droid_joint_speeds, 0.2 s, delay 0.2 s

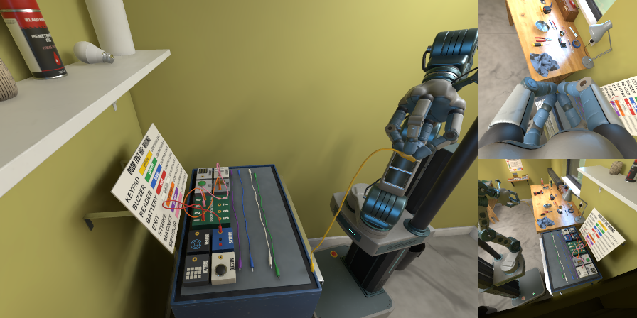R joints -58 23 -30 63 11 100 94, 329 265 1431, 58 45 -68, 45 -87 -20, 6, tips 0 -13 156, 14 0 156, 0 12 156, -12 0 156. Torso joints 594. Base. Camera 771 561 1676, -19 -81 -55, -97 23 -1

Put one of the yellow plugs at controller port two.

[0.06, -0.02, -0.09, 0.04, 0.02, -0.16, -0.05, 1.00, 0.000, 0.000, 0.000, 0.000, 0.000, 0.000, 0.000, 0.000, 0.000, 0.000, 0.000, 0.000, 0.000, 0.000, 0.000, 0.00]
